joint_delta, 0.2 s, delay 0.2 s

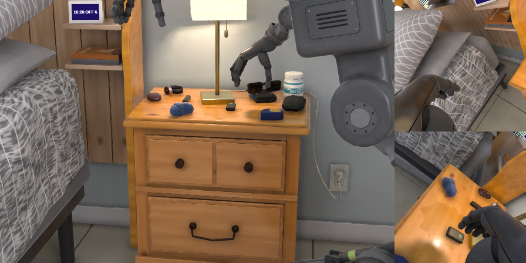R joints 13 72 -19 103 68 -39 -2, 472 -411 90, 1 -1 -100, 94 34 0, 75, tips 15 2 125, 21 92 126, 4 91 125, -13 93 122, -27 94 108. L joints 108 8 -91 84 -121 82 -102, 598 -58 308, 0 0 -100, -100 0 0, 96, tips 15 12 123, 21 -106 124, 4 -106 125, -13 -107 122, -28 -104 102. Torso joints 146. Camera -396 1256 549, 51 -80 -31, -84 -53 0

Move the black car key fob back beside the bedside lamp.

R340750490618395699827500t500501500i500500500m500500500r500500500l500499501 L500500500499500500499500
